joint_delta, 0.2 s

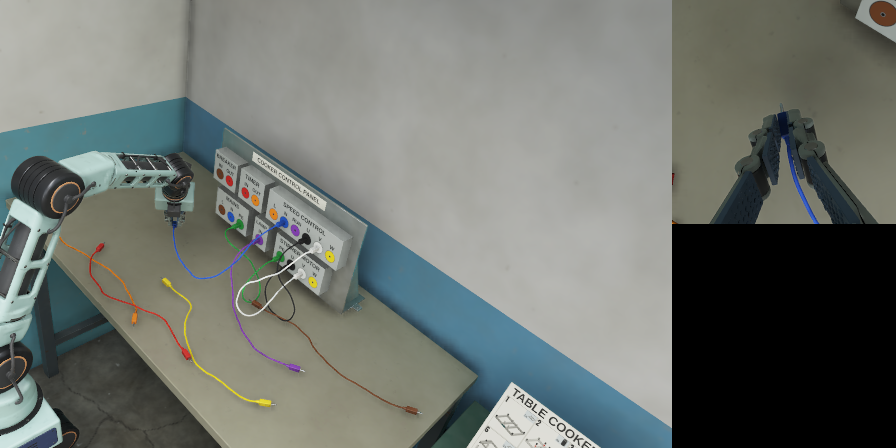R joints -9 20 5 94 24 45 -53, 590 219 99, 30 39 -87, 80 -60 0, 10. Torso joints 150. Base. Camera -176 -845 1072, 68 47 -57, 66 -72 20

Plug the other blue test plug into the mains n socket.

R450509456474440499643490 B500500500
